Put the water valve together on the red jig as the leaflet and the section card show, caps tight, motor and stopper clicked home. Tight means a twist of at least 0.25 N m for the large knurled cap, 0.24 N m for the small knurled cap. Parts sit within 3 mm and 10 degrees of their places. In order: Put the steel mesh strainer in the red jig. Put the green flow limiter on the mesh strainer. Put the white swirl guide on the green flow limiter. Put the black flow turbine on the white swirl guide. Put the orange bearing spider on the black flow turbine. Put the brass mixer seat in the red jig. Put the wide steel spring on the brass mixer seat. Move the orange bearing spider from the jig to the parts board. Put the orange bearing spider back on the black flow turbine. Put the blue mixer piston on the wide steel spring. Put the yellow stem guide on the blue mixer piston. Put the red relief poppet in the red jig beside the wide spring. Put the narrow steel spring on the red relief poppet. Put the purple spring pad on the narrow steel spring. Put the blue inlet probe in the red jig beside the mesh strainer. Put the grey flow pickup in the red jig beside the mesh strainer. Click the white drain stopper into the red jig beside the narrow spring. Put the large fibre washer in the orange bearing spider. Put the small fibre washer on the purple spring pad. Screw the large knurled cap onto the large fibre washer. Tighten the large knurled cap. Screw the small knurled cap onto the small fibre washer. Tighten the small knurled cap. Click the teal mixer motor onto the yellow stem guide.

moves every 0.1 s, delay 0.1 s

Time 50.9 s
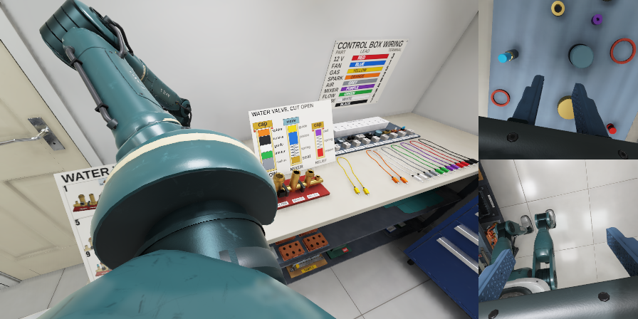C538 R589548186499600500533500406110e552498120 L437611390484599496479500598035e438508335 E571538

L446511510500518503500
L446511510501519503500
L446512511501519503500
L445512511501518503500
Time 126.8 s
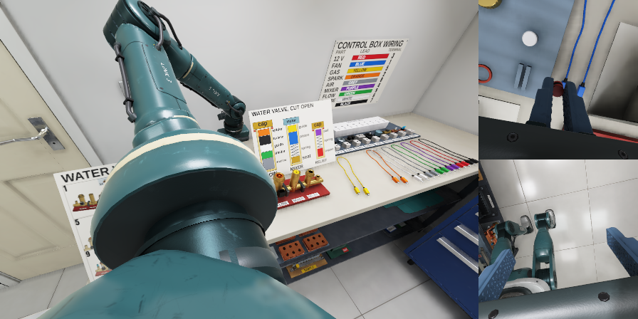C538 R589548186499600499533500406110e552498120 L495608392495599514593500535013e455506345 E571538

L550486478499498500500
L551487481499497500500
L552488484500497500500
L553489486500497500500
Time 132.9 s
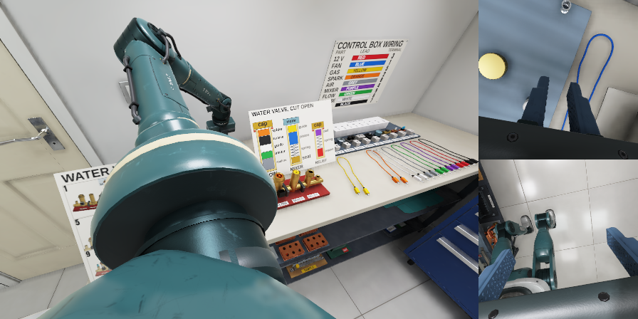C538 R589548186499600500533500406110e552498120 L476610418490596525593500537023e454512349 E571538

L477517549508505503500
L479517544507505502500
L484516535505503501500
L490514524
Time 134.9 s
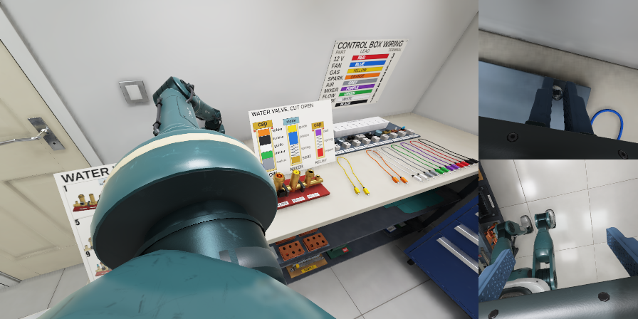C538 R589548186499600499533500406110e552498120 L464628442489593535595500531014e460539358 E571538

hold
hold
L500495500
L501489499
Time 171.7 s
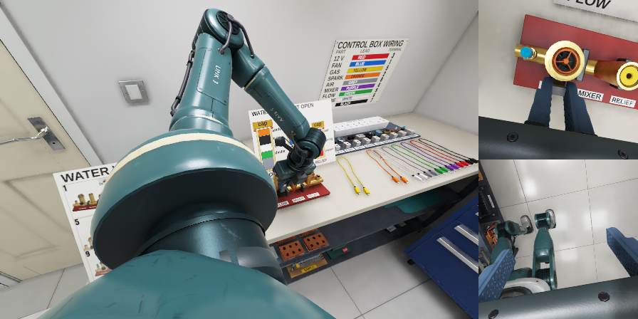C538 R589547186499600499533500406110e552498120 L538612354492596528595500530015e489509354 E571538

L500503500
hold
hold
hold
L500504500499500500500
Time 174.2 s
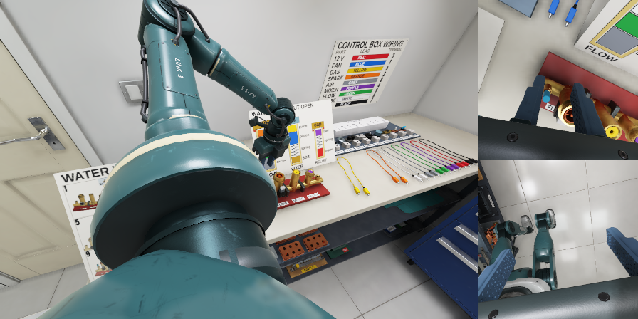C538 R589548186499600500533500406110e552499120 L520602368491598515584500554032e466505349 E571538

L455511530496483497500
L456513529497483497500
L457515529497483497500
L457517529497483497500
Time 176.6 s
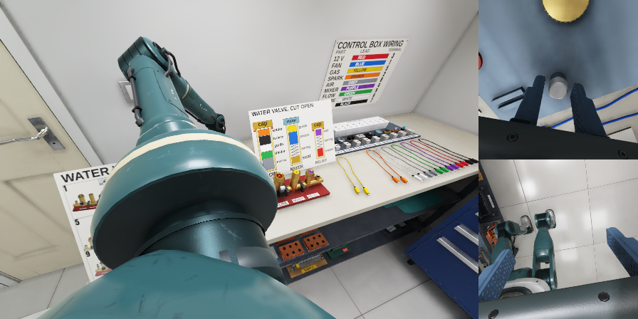C538 R589548186499600499533500406110e552498120 L476628398500600500538500593032e452519351 E571538

L500500500500500500500
hold
hold
hold
L500491500500500500490
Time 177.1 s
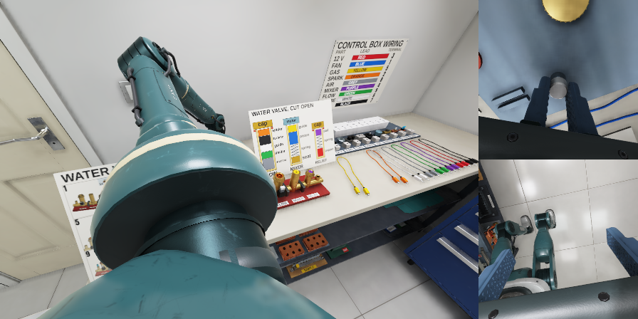C538 R589548186499600499533500406110e552498120 L476628398500600500538500593020e452519350 E571538

L502482499
L513475494500498500500
L526473487499496500500
L535470483499493500500
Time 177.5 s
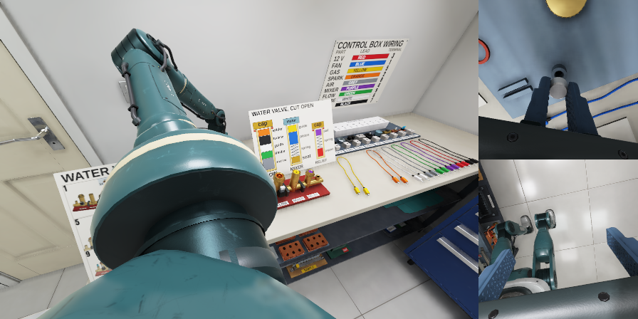C538 R589547186499600499533500406110e552498120 L479621397500600500537500593020e451515348 E571538

L540469481500491500500
L542470482500491500500
L544471485499490500500
L547473489499490500500
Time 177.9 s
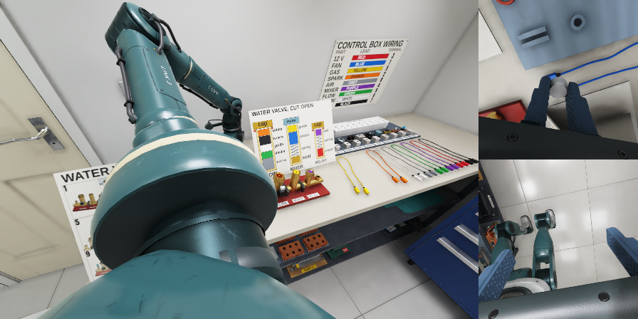C538 R589548186499600499533500406110e552498121 L495608390500600500526500597020e455507346 E571538

L549476492500491500500
L548479496500491500500
L546481499500491500500
L538486500500493500500
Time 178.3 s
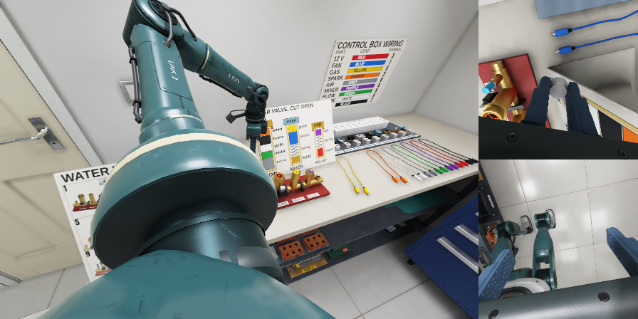C538 R589548186499600499533500406110e552498121 L515598387500600500512500599020e462505348 E571538

L529490501500496500500
L516495501500498499500
L506498500
hold
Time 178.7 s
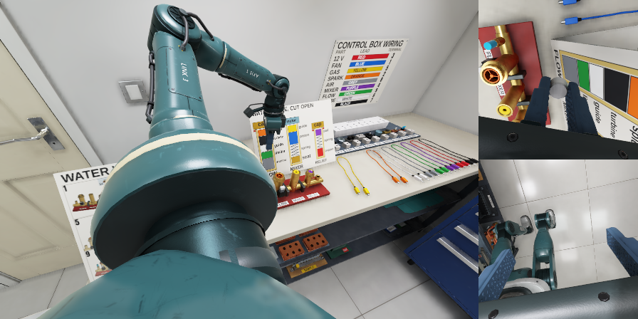C538 R588548186499600499533500406110e552498120 L528593387500600500504500600020e468508351 E571538

hold
L513496503500495500500
L528492504500489501500
L539493502500485501500
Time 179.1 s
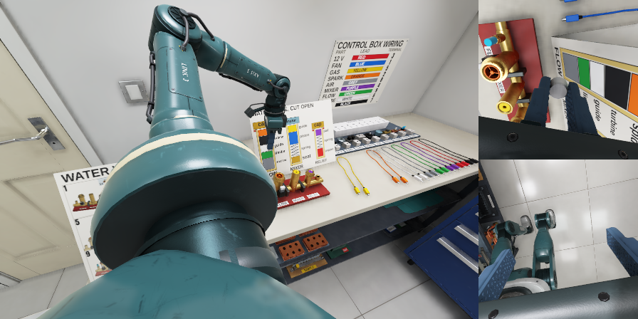C538 R589547186500600499533500406110e552498120 L530592387501600500501500600020e470508352 E571538

L545495497500482500500
L547499492500481500500
L547504488500481500500
L544511485500481499500
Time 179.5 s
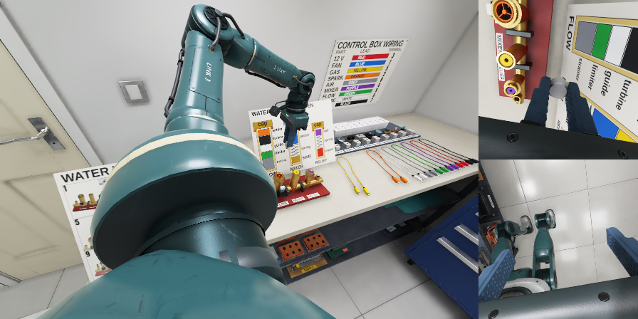C538 R589547186500600499533500406110e552498120 L548590386499600500476500597020e487507354 E571538

L542516483500480499500
L540522483500480499500
L538526485501481500500
L533530488501482500500e537516495
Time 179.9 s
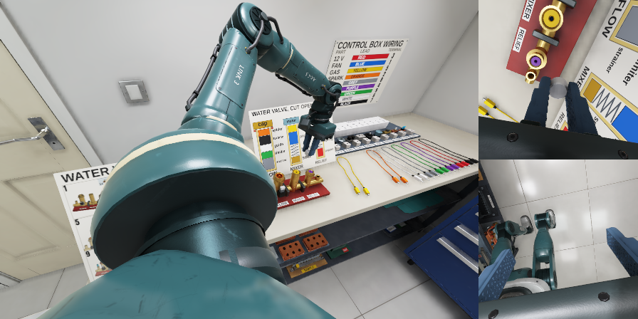C538 R589547186500600499533500406110e552498120 L566597379500600499450500586020e506508351 E571538

L528531490500482500500e530520497
L520528494500485499500
L513523497500490499500
L506513499500495499500
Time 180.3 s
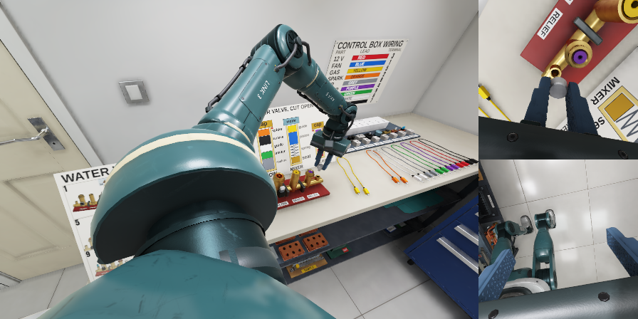C538 R588548186499600499533500406110e552498120 L578610375499600500430500571020e520515349 E571538

hold
hold
hold
L498502501
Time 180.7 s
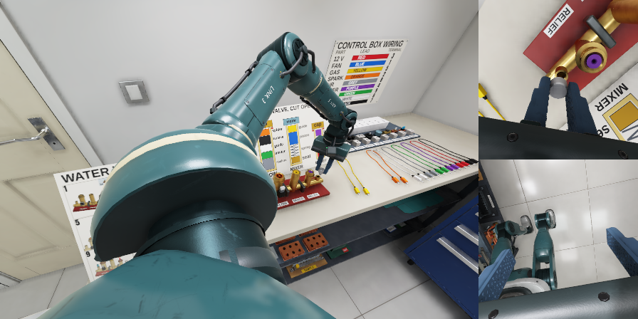C538 R589548186499600499533500406110e552498120 L580613375500600500427500568020e522517349 E571538

L497505502
L497506502
L499506501
L500506500
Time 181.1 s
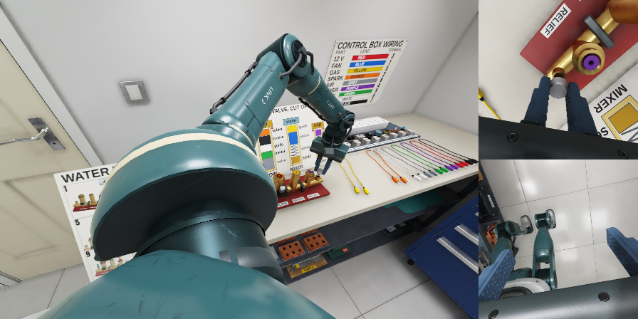C538 R589548186499600499533500406110e552498120 L579615375500600500427500568020e521518349 E571538

L500507499
L500508499
L501507500
L501504500
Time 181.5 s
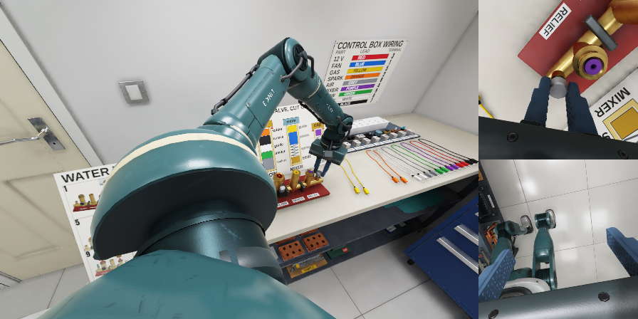C538 R589548186499600499533500406110e552498120 L579618375500600500427500568020e522520349 E571538

hold
hold
L500505500
L500510500
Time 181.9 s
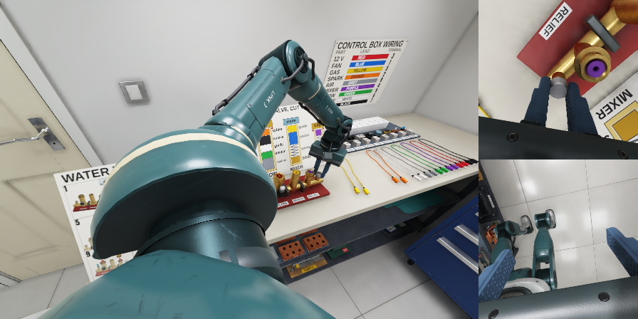C538 R589548186499600499533500406110e552498120 L579619375500600500427500568020e523520349 E571538

L500512500
L500515500
L499516500
hold
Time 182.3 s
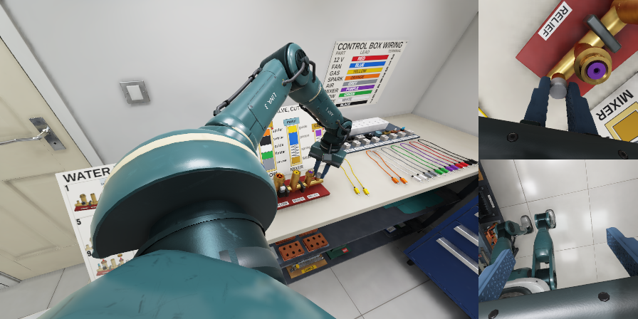C538 R589548186500600500533500406110e552499121 L579620376500600501427500568021e524522350 E571538

L500514500
hold
hold
L500509500
L500505500
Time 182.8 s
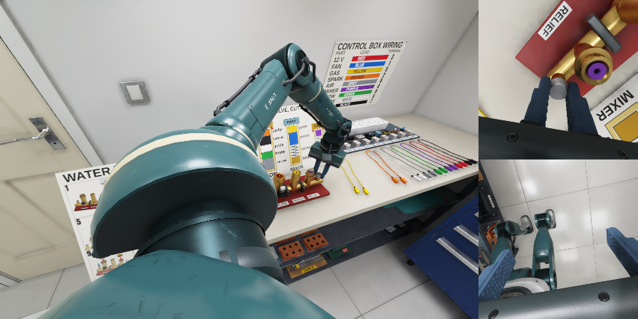C538 R589548186500600500533500406110e552499121 L579620376500600501427500568020e524522350 E571538

L500500500
L500496500
L500495500500499500500
hold
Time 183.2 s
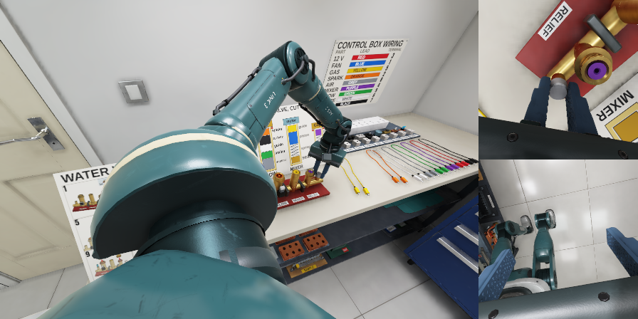C538 R589548186499600499533500406110e552498120 L579620375500600500427500568020e523521349 E571538

hold
L500495500500500500510
hold
hold
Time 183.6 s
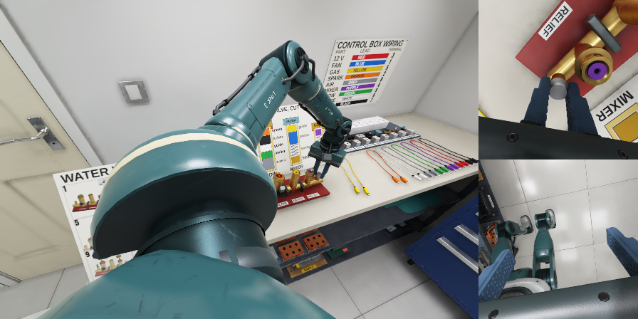C538 R588548186499600499533500406110e552498120 L579620375500600500426500568024e523520349 E571538

hold
L499501500
L500493500
L498483500
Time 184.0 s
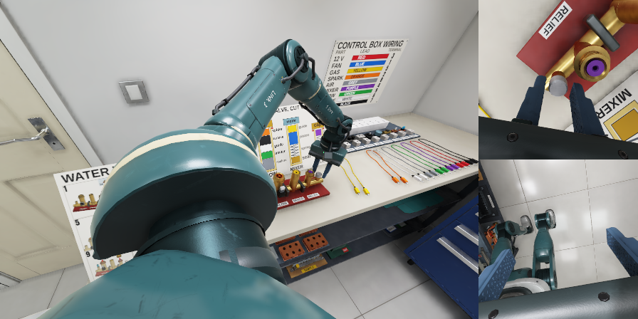C538 R588548186499600499533500406110e552498120 L579619375500600500426500568030e523520349 E571538

L488473500
L475469502500500500524
L460473504
L449481505
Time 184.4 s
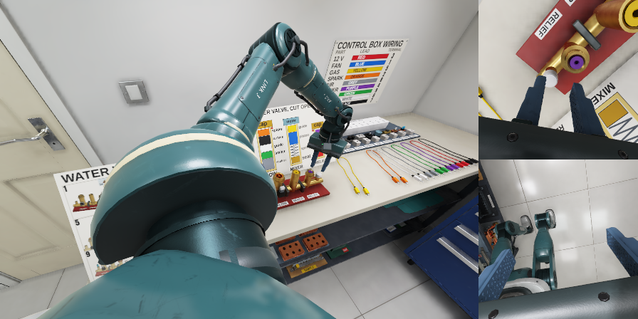C538 R588548186499600499533500406110e552498120 L574609375500600500426500568031e516513350 E571538

L444488505500501501500
L443493505500502501500
L443496506500504500500
L443498507500505500500
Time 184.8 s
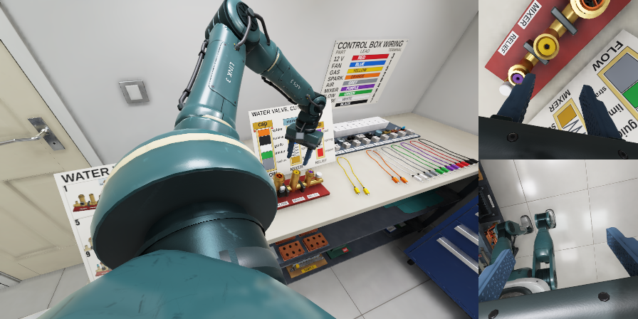C538 R589548186499600499533500406110e552498120 L551602378500600501427500569054e494505352 E571538

L442500507500506501500
L442501507500506501500
L442502508500506501500
L442503509500506501500
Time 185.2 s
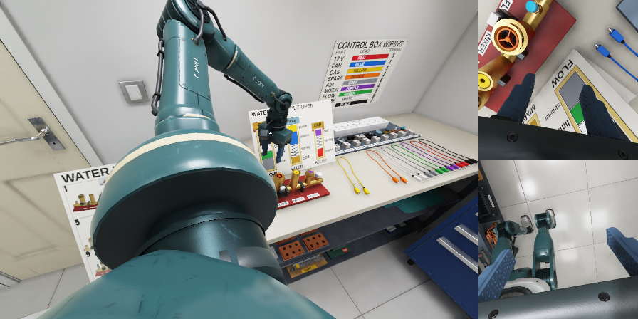C538 R589548186499600500533500406110e552498120 L527602380501600500433500574054e473503350 E571538

L442503510500506501500
L443504510500506500500
L443505511500506500500
L443506512500506500500
